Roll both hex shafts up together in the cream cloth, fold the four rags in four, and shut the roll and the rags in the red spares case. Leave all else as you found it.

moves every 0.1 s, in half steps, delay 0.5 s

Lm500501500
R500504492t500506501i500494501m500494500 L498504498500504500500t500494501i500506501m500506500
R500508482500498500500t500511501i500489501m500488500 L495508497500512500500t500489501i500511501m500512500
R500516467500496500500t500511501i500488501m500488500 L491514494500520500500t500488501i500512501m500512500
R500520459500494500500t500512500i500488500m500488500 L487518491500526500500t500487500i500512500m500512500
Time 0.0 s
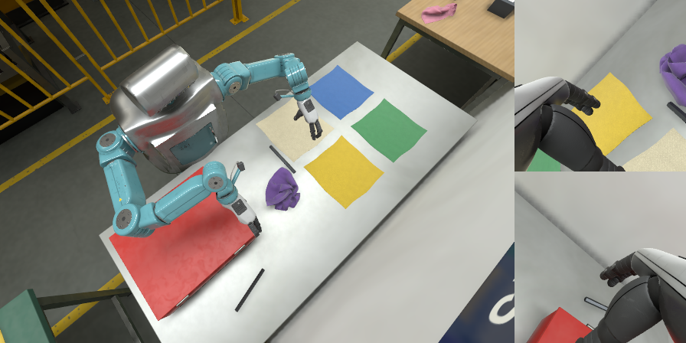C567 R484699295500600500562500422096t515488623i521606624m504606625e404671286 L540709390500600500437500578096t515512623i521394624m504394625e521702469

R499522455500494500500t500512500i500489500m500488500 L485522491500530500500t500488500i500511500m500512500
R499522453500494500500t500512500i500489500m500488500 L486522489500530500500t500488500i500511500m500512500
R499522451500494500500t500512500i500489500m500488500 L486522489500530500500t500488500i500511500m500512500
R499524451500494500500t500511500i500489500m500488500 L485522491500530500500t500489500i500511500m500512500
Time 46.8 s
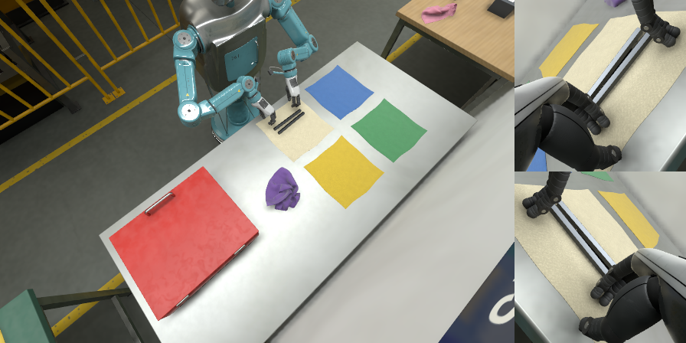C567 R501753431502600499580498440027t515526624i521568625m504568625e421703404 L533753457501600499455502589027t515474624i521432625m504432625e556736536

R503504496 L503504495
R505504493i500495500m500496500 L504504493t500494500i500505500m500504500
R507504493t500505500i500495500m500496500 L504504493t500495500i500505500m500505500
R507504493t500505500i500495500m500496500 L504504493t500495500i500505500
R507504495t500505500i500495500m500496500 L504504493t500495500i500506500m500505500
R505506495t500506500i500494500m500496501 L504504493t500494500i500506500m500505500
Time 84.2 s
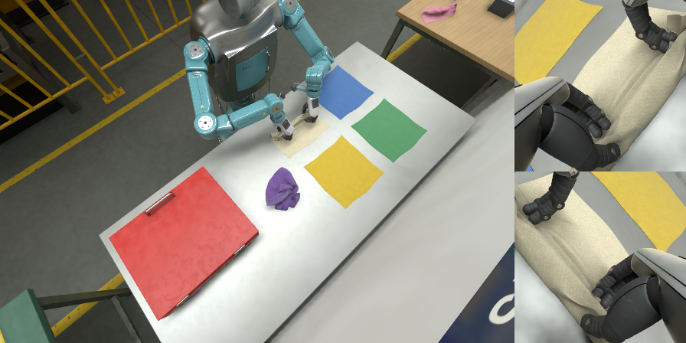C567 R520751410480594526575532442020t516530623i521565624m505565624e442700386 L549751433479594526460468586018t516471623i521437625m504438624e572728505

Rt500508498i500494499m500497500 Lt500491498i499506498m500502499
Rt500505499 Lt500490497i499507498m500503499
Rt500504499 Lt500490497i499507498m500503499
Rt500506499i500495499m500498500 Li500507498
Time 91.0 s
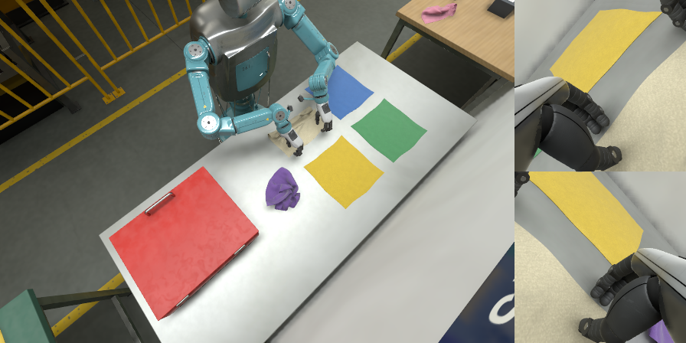C567 R532752389498600502570503429029t515524624i521569625m504569625e444700387 L567752420499600502446497584029t515475624i521431625m504431625e577725506

Rt500505500i500496500m500496500 Lt500494500i500504500m500504500
R497506504 L497504504m500504500
Rt500504500i500496500m500496500 Lt500495500i500505500m500504500
R495506503t500504500i500496500m500496500 Lt500496500i500505500m500504500
Ri500496500m500496500 L499504504t500497500i500505500m500504500
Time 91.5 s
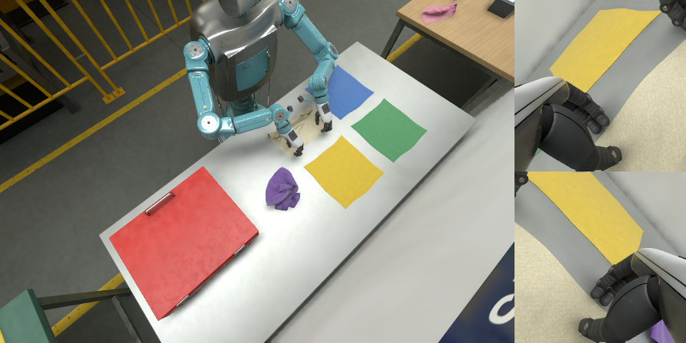C567 R532753389499600502570502429029t515525624i521567625m504569625e444701387 L567753420499600502446498584030t515475624i521431625m504431625e577725507

R495508503t500503500i500495500m500496500 L497504504t500496500i500505500m500504500
Rt500504500i500495500m500496500 L497504504t500496500i500505500m500505500
R495508503i500495500m500496500 Lt499496500i500506500
R495508503t499504500i500494500m500496500 Lt499496500i500506500m500505500
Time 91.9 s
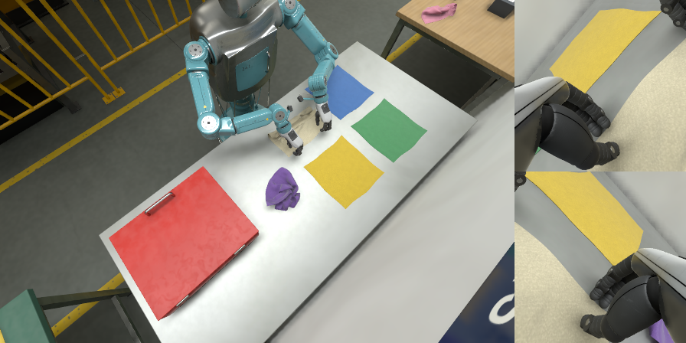C567 R532753389499600502570502429020t515530624i521565625m504564625e444701387 L567753420499600502446498584019t515469624i521435625m504436625e577725507

Rt499504500i500494500m500496500 Lt500496500i500506500m500505500
Rt500504500i500494499m500495500 Lt500495500i500507500m500505500
Rt500504500i500493499m500495500 Lt500495500i500507499m500505500
Rt500504500i500493499m500495500 Lt500494500i500508498m500505500
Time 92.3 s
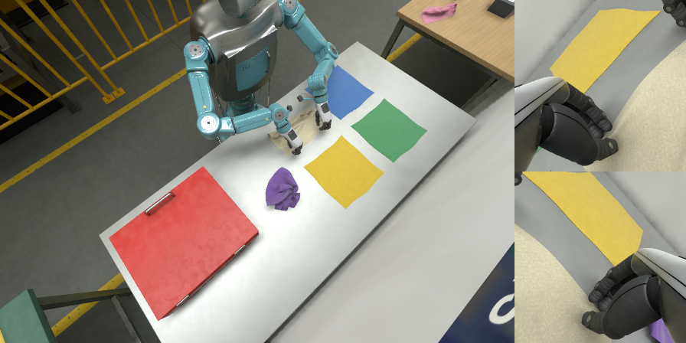C567 R532753389499600502570502429010t516534624i521560626m504558625e444701387 L566753421499600502446498584008t515464624i521441626m505442625e577725507

Rt500504500m500495500 Lt500494500m500505500
Rt500505500i500494499m500495500 L500506502t500493498i499507498m500502499
Ri499497499m501500500 L500506502t502481492i497514494m500506496
Rt502514495i498489496m501496498 Lt503468486i496521490m501511494
